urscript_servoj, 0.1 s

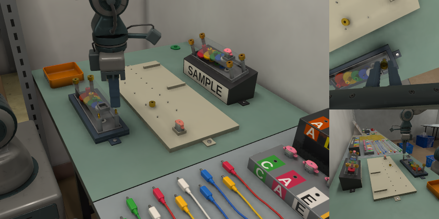R joints -6 -14 -22 131 -6 63 -173, 323 -94 909, 0 0 -100, -34 -94 0, 15. Torso joints 333. Camera 112 -695 1275, 41 74 -53, 88 -48 1
servoj([-0.1118, -0.2453, -0.3852, 2.2787, -0.0990, 1.0940, -3.0143])
rq_move(221)
set_torso([0.333])

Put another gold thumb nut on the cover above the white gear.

servoj([-0.1107, -0.2402, -0.3878, 2.2961, -0.0983, 1.0718, -3.0157])
rq_move(234)
